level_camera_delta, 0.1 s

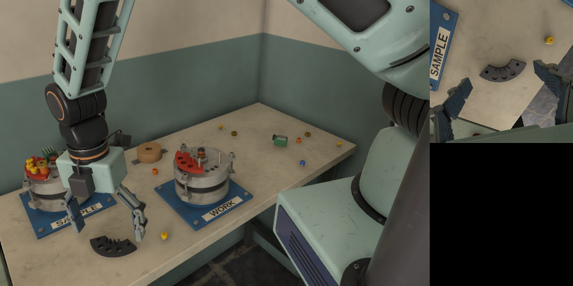R -210 468 441, 0 100 0, 98 0 -17, 118. Base. Camera 513, 0 52 86, 100 0 0

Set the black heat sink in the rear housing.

R500500500500500500500 B500500500
